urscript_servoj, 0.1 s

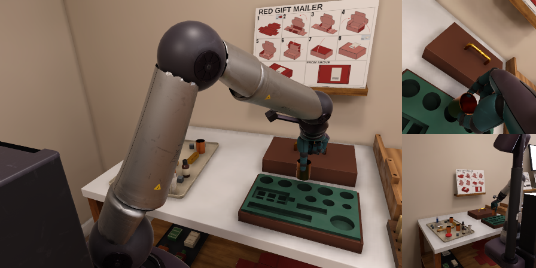R joints 57 26 24 91 19 36 -50, 532 -277 122, 0 1 -100, 100 -2 0, 20, tips 15 23 125, 15 71 125, 6 45 63, -10 43 56, -22 42 51. Torso joints 568. Base. Camera -203 -313 521, 82 42 -39, 42 -90 -7
servoj([0.9923, 0.4587, 0.4139, 1.5875, 0.3383, 0.6338, -0.8672])
rq_move(201)
set_thumb([0.015, 0.023, 0.125])
set_index([0.015, 0.071, 0.125])
set_middle([0.006, 0.045, 0.063])
set_ring([-0.010, 0.043, 0.056])
set_little([-0.022, 0.042, 0.051])
set_torso([0.568])
set_base([0.000, 0.000, 0.0000])

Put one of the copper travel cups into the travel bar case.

servoj([1.0144, 0.5020, 0.4204, 1.5950, 0.3467, 0.5946, -0.9121])
rq_move(241)
set_thumb([0.016, 0.034, 0.123])
set_index([0.016, 0.060, 0.123])
set_little([-0.022, 0.042, 0.050])
